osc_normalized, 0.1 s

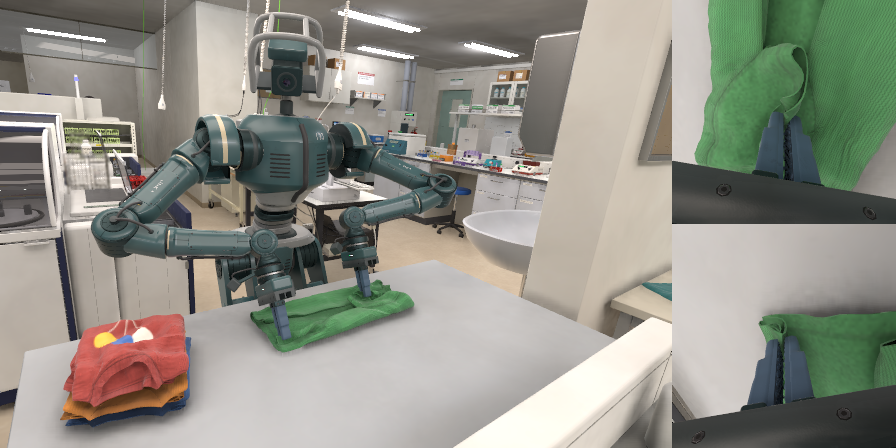R 398 -172 823, 53 3 -85, -85 0 -53, 4. L 332 107 834, 42 0 -91, -91 0 -42, 4. Base. Camera 1055 -506 1292, -79 55 -27, 55 83 6

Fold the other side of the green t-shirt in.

[0.000, 0.000, 0.000, 0.000, 0.000, 0.000, 0.89, 0.000, 0.000, 0.000, 0.000, 0.000, 0.000, 0.88, 0.000, 0.000, 0.000]
